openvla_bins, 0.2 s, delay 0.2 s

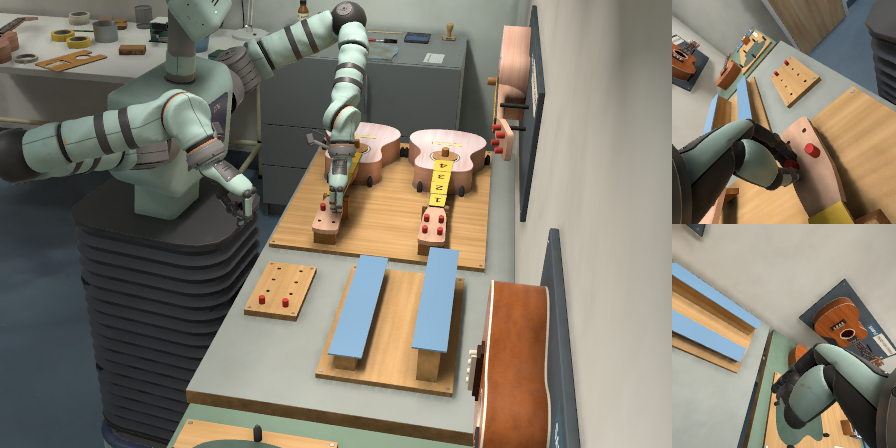R -164 -3 1326, -1 87 49, 84 28 -47, 0, tips 17 37 67, 15 39 104, 5 37 62. L 2 -43 1841, 2 80 60, 2 -60 80, 9, tips 11 -27 105, 20 -48 106, 5 -50 105. Base. Camera 934, 2 -87 -49

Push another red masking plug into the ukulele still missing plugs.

128 128 128 128 128 128 0 128 128 128 128 128 128 128 128 128 128 128 128 128 128 128 100 128 130 128 128 125 128 128 126 128 128 128 128
